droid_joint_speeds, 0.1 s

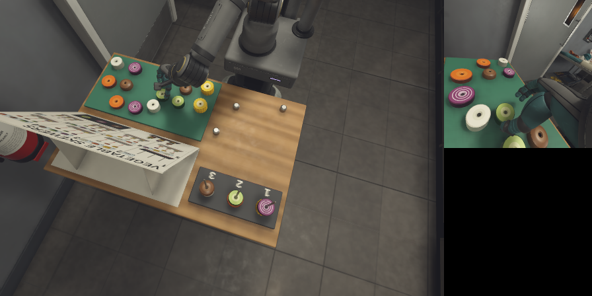R joints -5 22 -22 105 -38 66 152, 414 -230 59, 25 -30 -92, -78 -63 0, 54, tips 13 6 104, 17 72 105, 4 73 105. Torso joints 447. Base. Camera 771 81 690, -33 -10 -94, -32 95 1

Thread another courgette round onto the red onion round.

[0.06, 0.24, 0.00, -0.07, 0.03, -0.16, 0.05, 0.38, 0.000, 0.032, 0.000, 0.000, -0.042, 0.000, 0.000, -0.030, 0.000, 0.000, 0.000, 0.000, 0.00]
